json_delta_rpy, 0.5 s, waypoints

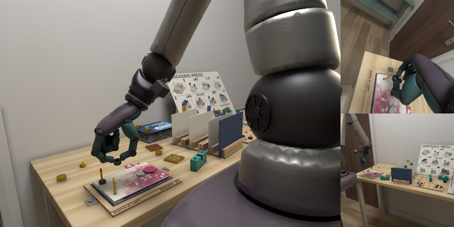R 396 69 90, 0 -1 -100, 42 91 -1, 4, tips 17 33 106, 18 59 108, 6 44 68, -10 41 61, -21 40 55. Base. Camera -23 296 298, 71 -67 -21, -69 -72 -3

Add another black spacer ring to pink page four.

{"arm": {"position": {"x": -1.8, "y": 13.9, "z": -8.6}, "rotation": {"roll": 0.5, "pitch": 0.2, "yaw": 1.4}, "grip": 0.01, "thumb": {"thumb_x": 0.0, "thumb_y": 1.2, "thumb_z": -1.1}, "index": {"index_x": 0.0, "index_y": -2.8, "index_z": -1.3}, "middle": {"middle_x": -0.1, "middle_y": 0.6, "middle_z": 0.3}, "ring": {"ring_x": -0.1, "ring_y": -0.3, "ring_z": 0.1}, "little": {"little_x": 0.3, "little_y": -0.5, "little_z": 0.4}}, "base": {"forward": -0.1, "left": -0.2, "turn_left": 0.0}}
